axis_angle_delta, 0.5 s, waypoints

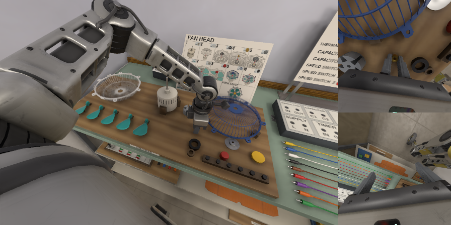R 206 -365 258, 0 0 -100, -76 65 0, 110. L 438 114 33, 0 0 -100, -91 -40 0, 17. Base. Head 32 47. Camera 107 42 476, 58 36 -73, 53 -85 0

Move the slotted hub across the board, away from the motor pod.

right position: 0.0 0.0 0.0
left position: 0.1 0.0 0.6; rotation: 0.00 0.01 -1.00 0.5; gripper: 3.2
base: 0.0 0.0 0.0
